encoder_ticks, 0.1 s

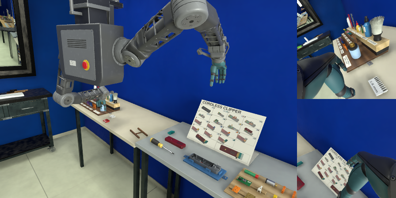R joints 38 126 -49 124 106 -34 8, 392 -509 1340, 0 0 -100, 100 0 0, 96, tips 15 -12 123, 21 106 124, 4 106 125, -13 107 122. L joints -14 12 6 102 -22 -74 85, 411 436 952, 17 -4 -99, -18 -98 1, 38, tips 15 -11 125, 15 -83 126, 6 -43 74, -10 -40 66. Torso joints 616. Base. Camera -598 -779 1534, 78 55 -30, 59 -81 3
2479,3483,1491,3457,3256,1657,2140,96,15,-12,123,21,106,124,4,106,125,-13,107,122,1892,2180,2114,3213,1795,1206,3017,38,15,-11,125,15,-83,126,6,-43,74,-10,-40,66,616,0,0,2048

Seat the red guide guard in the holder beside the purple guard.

2480,3483,1491,3456,3257,1656,2139,96,15,-12,123,21,106,124,4,106,125,-13,107,122,1942,2196,2046,3180,1782,1084,3000,38,15,-10,125,15,-84,126,6,-43,74,-10,-40,66,616,0,0,2048
